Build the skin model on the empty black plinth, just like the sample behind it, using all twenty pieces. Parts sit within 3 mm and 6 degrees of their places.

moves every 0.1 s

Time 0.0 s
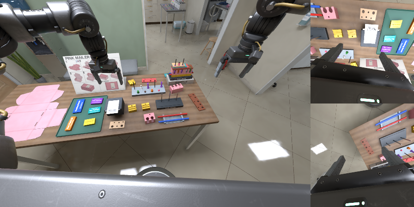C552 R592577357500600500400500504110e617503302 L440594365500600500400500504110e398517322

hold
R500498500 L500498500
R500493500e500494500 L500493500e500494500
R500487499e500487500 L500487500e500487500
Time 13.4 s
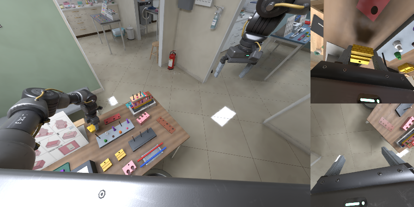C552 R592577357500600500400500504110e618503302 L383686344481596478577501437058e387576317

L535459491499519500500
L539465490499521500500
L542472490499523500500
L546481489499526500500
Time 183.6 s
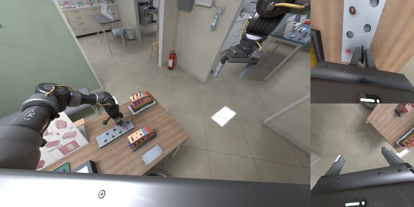C552 R592577357500600500400500504110e617503302 L431690351500600500442500582017e397577323

hold
hold
hold
hold
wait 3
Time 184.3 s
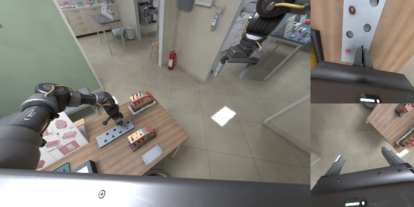C552 R592577357500600500400500504110e617503302 L431689351500600500442500582005e397577323

L500497500
L500493500
L500486500
L501481499
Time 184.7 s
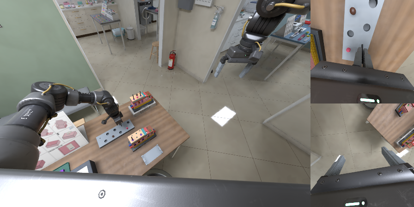C552 R592577357500600500400500504110e617503302 L431685351500600501442500582005e396575323

L506476496
L512472492
L520469487e502481506
L529468482
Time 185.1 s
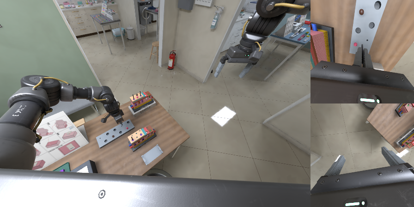C552 R592577357500600500400500504110e618503302 L438674347500600501442499582005e394568323

L536468477
L539468475
L541468474
L541469474e527483514
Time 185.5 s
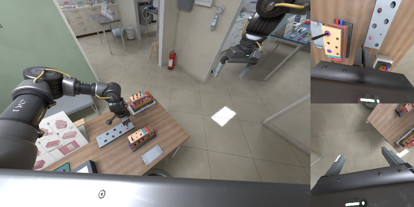C552 R592577357500600500400500504110e617503302 L454660336500600501442499582005e400562328

L542471474
L542474473
L540481474
L536487477e541489510
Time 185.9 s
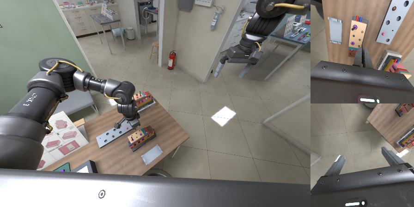C552 R592577357500600500400500504110e617503302 L471650325500600501442500582005e414557333

L528494482e535487508
L517499488e523490505
L509502494
hold
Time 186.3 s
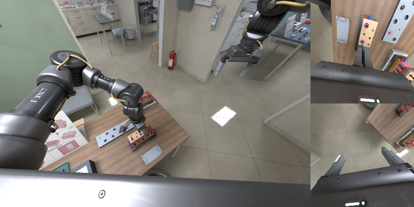C552 R592576357500600500400500504110e617502302 L478649321500600500442500582005e425552336

L500501500
hold
hold
hold
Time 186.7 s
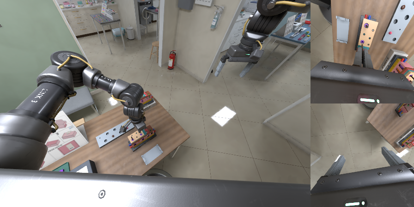C552 R592576357500600500400500504110e617502302 L478649321500600500442500582005e426552336

L500504500
L499509500
L499514500
L499517500
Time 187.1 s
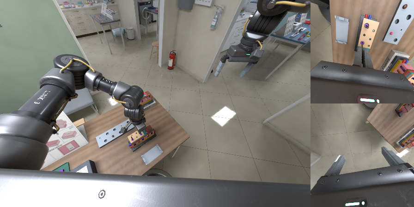C552 R592576357500600500400500504110e617502302 L478653321500600500442500582005e426555335

L499516500
L500512500
L500508499
L500505499
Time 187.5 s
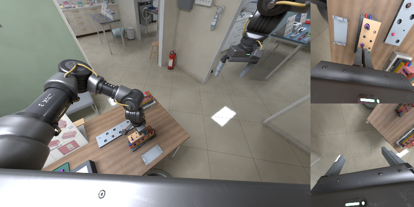C552 R592576357500600500400500504110e617502302 L477658321500600500442500582005e426560335

hold
L500501500
hold
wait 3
L500502500
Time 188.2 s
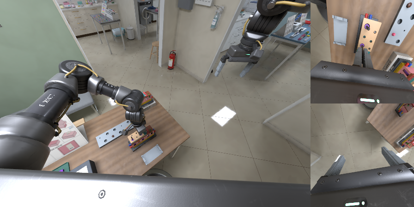C552 R592576357500600500400500504110e617502302 L477659321500600500442500582005e426560335

L500508500
L500514500
L500518500
L499518500
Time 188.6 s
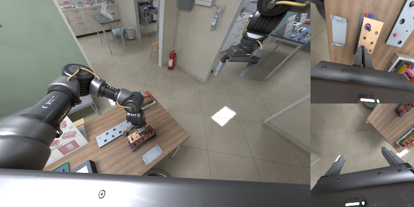C552 R592576357500600500400500504110e617502302 L478664321500600500442500582005e426564334

L499514499
L500507499
L500503500
hold
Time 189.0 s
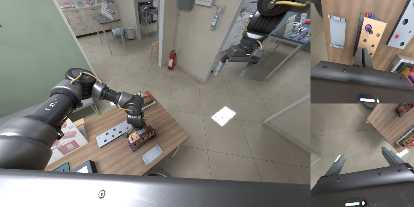C552 R592576357500600500400500504110e617502302 L477668321500600500442500582005e426568334

hold
L500500500500500500515
L500500500500500500509
hold
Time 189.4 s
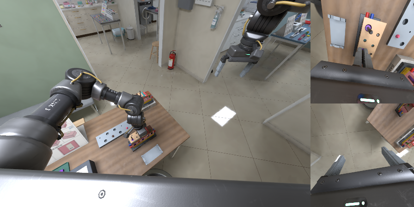C552 R592576357500600500400500504110e617502302 L477668321500600500442500582005e426568334

hold
hold
hold
hold
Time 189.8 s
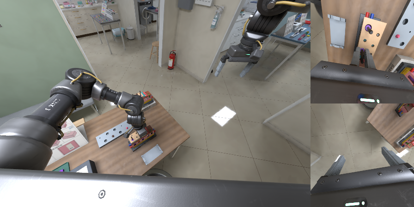C552 R592576357500600500400500504110e617502302 L477668321500600500442500582014e426568334

hold
L500496500
L500491500
L500482500
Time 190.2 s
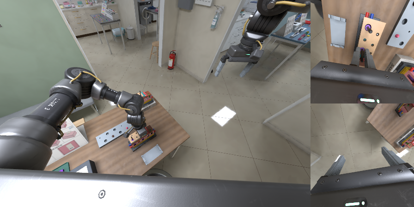C552 R592576357500600500400500504110e617502302 L477666321500600500442500582014e426566334

L500475500e499478503
L497471501e497473503
L494470504500500500503
L487477509
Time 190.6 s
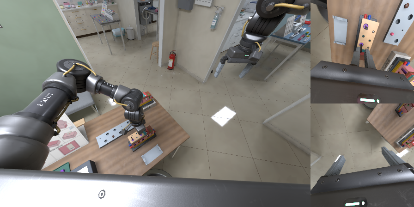C552 R592577357500600500400500504110e617503302 L477657321500600500442500582014e424558335

L479487515500500500508
L471505520
L466520525499500500504
L465533525
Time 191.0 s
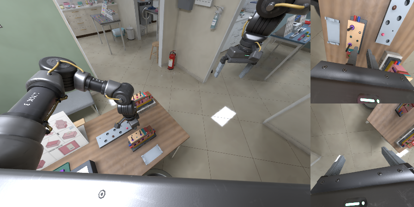C552 R592577357500600500400500504110e617503302 L466656330500600500442500582026e413557333

L467539524
L468543522e484524491
L469543522e488522492
L473539520
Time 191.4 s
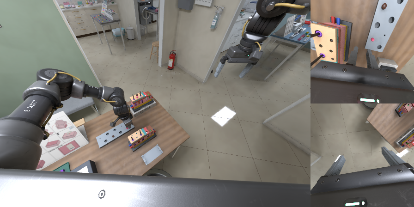C552 R592577357500600500400500504110e617503302 L452673339500600499442501582026e405566329

L476536517501500500503
L483529512
L490520507
L496511503
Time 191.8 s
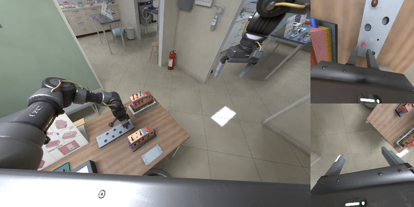C552 R592577357500600500400500504110e618503302 L445686345500600499442501582026e404574326

L499505500501500501503
L501502500501500501503
L501501500500500500500
L500500500
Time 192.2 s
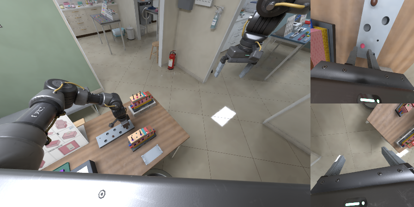C552 R592577357500600500400500504110e617503302 L444687345500600500442500582029e404575326

hold
hold
hold
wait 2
L500504500
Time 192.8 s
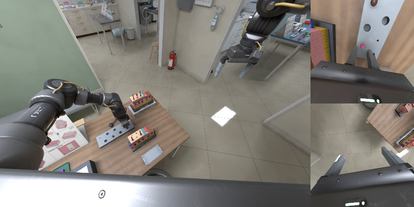C552 R592577357500600500400500504110e617503302 L444687345500600500442500582029e404575326

L500509500
L500514500
L499517500
L500517500
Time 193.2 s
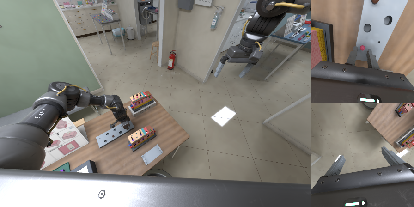C552 R592577357500600500400500504110e617503302 L444692345500600500442500582029e406579326

L500514500
L500510500e505504500
L500505500
L500502500
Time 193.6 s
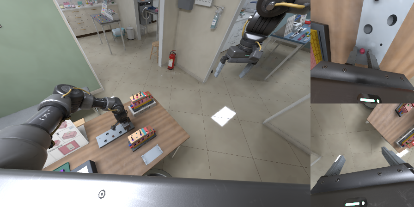C552 R592577357500600500400500504110e617503302 L444697345500600500442500582029e408581325

hold
hold
L500499500500500500471
hold
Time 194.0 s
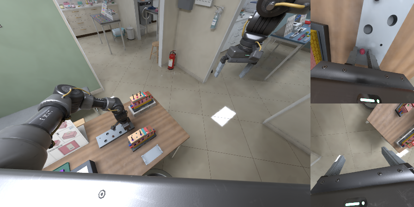C552 R592577357500600500400500504110e617503302 L444697345500600500442500582024e408582325

hold
hold
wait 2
L500497500
L500493500
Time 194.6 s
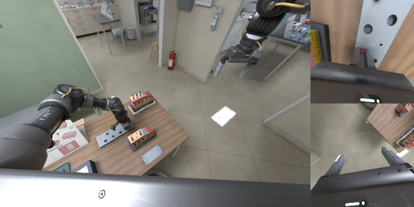C552 R592577357500600500400500504110e617503302 L444697345500600500442500582014e408581325

L500487500
L501481499
L504475496
L508469491
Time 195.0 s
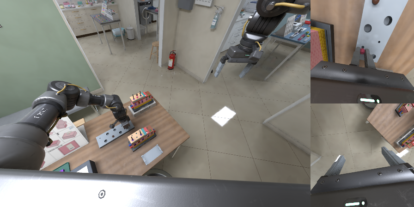C552 R592577357500600500400500504110e617503302 L445689345500600500442500582014e405576326

L514465484
L519462479e500476506
L525460474e506476508
L528462470e512478509
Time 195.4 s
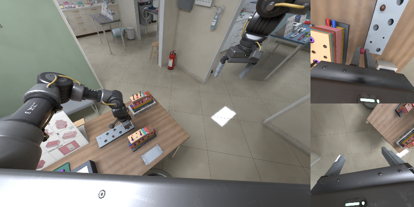C552 R592577357500600500400500504110e617503302 L452674337500600501442500582014e404567328

L531467467
L532474466
L531486467
L527497471
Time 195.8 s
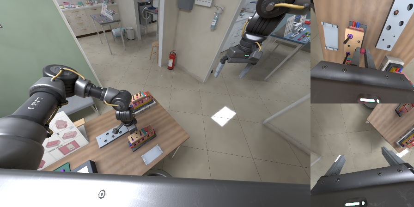C552 R592577357500600500400500504110e617503302 L465663323500600500442500582014e413563332

L520503478
L512506487
L505506494
L501504498
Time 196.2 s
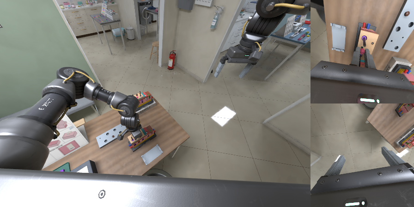C552 R592577357500600500400500504110e617503302 L471665317500600500442500582014e420566333

L500502499
hold
L500500500
hold
hold
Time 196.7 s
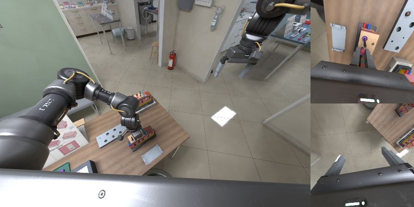C552 R592577357500600500400500504110e617503302 L471665316500600500442500582014e420567333

hold
L500501500
L500502500
L500504500
L500506500
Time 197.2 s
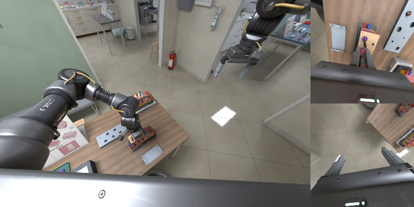C552 R592577357500600500400500504110e617503302 L471667317500600500442500582014e420568333

L500507500
L500507500
L500506499
L500504499
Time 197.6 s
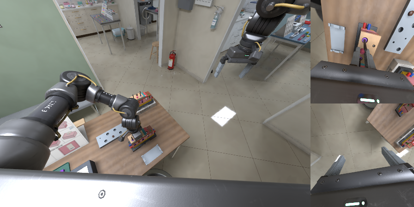C552 R592577357500600500400500504110e617503302 L471669316500600500442500582014e420570332

hold
hold
L500500500500500500515
L500500500500500500510
hold
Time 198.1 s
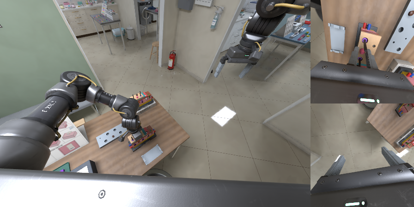C552 R592577357500600500400500504110e617503302 L471669316500600500442500582029e420570332

hold
L500500500
hold
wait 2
L500496500
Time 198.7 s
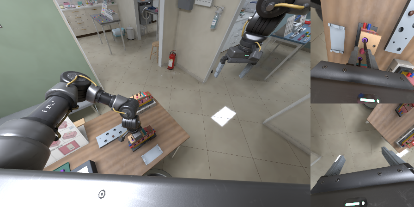C552 R592577357500600500400500504110e617503302 L471669317500600500442500582024e420570332

L500491500e501490503
L500482500
L499475499
L497470500500502500500
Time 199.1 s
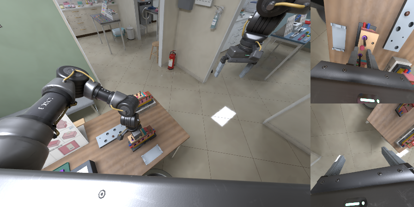C552 R592576357500600500400500504110e617503302 L471662316500600500442500582024e420564333

L492468501500506500500
L483474504500512500500
L473482506500519500500
L464497508499526500500
